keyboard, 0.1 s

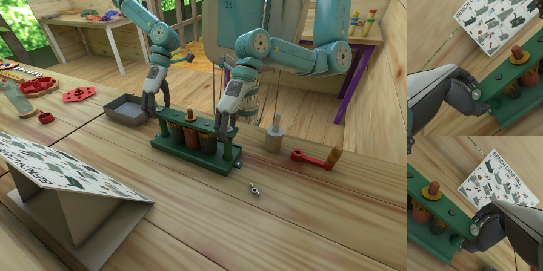R -167 351 562, 0 100 0, -50 0 -86, 53, tips 15 13 125, 21 81 126, 4 79 126. L 45 350 438, 0 100 0, 50 0 86, 51, tips 15 -15 125, 21 -81 126, 4 -80 126. Base. Camera 484, -4 64 76, 100 7 0

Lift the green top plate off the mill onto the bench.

R> x7 L> x7 thumb 0 -1 0 index 0 2 0 middle 0 1 0
